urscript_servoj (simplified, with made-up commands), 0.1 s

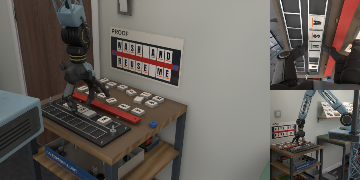R joints -11 40 -4 123 8 18 16, 591 67 48, 1 0 -100, 96 -27 1, 47, tips 0 -36 176, 30 120 161, 0 34 178, -30 119 161. Torso joints 552. Base. Camera -215 -483 524, 85 34 -40, 38 -92 2
servoj([-0.1919, 0.6895, -0.0753, 2.1404, 0.1435, 0.3098, 0.2739])
rq_move(177)
set_thumb([0.000, -0.036, 0.176])
set_index([0.030, 0.120, 0.161])
set_middle([0.000, 0.034, 0.178])
set_ring([-0.030, 0.119, 0.161])
set_torso([0.552])
set_base([0.000, 0.000, 0.0000])

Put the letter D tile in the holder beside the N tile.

servoj([-0.1768, 0.6675, -0.0701, 2.1244, 0.1164, 0.3469, 0.2368])
rq_move(171)
set_thumb([0.000, -0.038, 0.176])
set_index([0.030, 0.123, 0.158])
set_middle([0.000, 0.035, 0.178])
set_ring([-0.030, 0.122, 0.159])
set_base([0.000, 0.000, -0.0002])
